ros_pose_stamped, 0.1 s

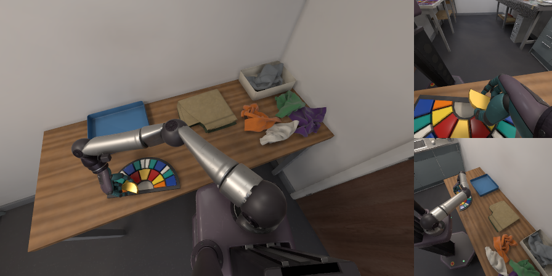R 202 482 69, 5 -54 -84, -97 19 -17, 22, tips 15 21 124, 15 72 125, 6 45 63, -10 42 56, -22 42 51. Base. Camera 8 152 803, 49 -4 -87, -7 -100 0
pose: {position: {x: 0.2024, y: 0.4820, z: 0.0689}, orientation: {x: 0.591, y: -0.755, z: 0.237, w: 0.155}}
gripper: {position: 0.0217}
thumb: {thumb_x: 0.0152, thumb_y: 0.0213, thumb_z: 0.1241}
index: {index_x: 0.0151, index_y: 0.0715, index_z: 0.1251}
middle: {middle_x: 0.0064, middle_y: 0.0446, middle_z: 0.0628}
ring: {ring_x: -0.0103, ring_y: 0.0424, ring_z: 0.0558}
little: {little_x: -0.0219, little_y: 0.0415, little_z: 0.0507}
base: {forward: 0.0000, left: 0.0000, turn_left: 0.000}

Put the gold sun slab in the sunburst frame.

pose: {position: {x: 0.2148, y: 0.4480, z: 0.0532}, orientation: {x: 0.696, y: -0.658, z: 0.266, w: 0.109}}
gripper: {position: 0.0065}
thumb: {thumb_x: 0.0163, thumb_y: 0.0347, thumb_z: 0.1214}
index: {index_x: 0.0172, index_y: 0.0590, index_z: 0.1222}
ring: {ring_x: -0.0105, ring_y: 0.0426, ring_z: 0.0558}
little: {little_x: -0.0215, little_y: 0.0415, little_z: 0.0506}
